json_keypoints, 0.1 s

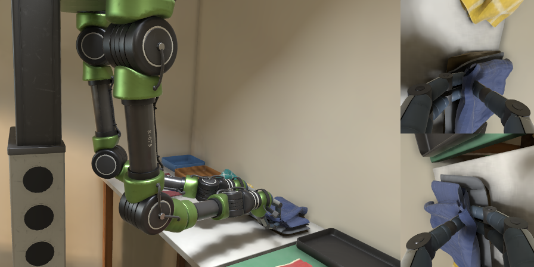R 638 -58 848, 73 12 -67, -67 -5 -74, 2, tips 0 -8 144, 12 11 146, -12 11 146. L 624 65 847, 74 6 -67, 66 9 74, 2, tips 0 10 144, 12 -9 145, -12 -9 146. Base. Camera -145 -981 1376, 44 88 -20, 90 -44 6
{"right": {"points": [550.0, -72.5, 928.6, 645.4, -57.0, 856.6, 630.4, -58.2, 839.9], "thumb": [0.0, -8.5, 144.3], "index": [11.5, 10.7, 145.6], "middle": [-11.5, 11.5, 145.9]}, "left": {"points": [534.9, 57.9, 927.5, 631.1, 66.0, 855.4, 616.2, 64.0, 838.8], "thumb": [0.0, 10.2, 144.1], "index": [11.5, -9.4, 145.3], "middle": [-11.5, -9.3, 145.8]}, "base": [0.0, 0.0, 0.000]}

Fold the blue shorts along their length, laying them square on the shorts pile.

{"right": {"points": [549.9, -73.0, 928.2, 644.6, -57.6, 855.5, 631.3, -58.6, 840.6], "thumb": [0.0, 17.2, 128.8], "index": [11.5, -8.4, 136.0], "middle": [-11.5, -9.7, 136.2]}, "left": {"points": [534.7, 58.3, 927.4, 630.1, 66.3, 854.4, 616.8, 64.5, 839.5], "thumb": [0.0, -14.1, 130.6], "index": [11.5, 8.9, 136.7], "middle": [-11.5, 10.2, 136.4]}}
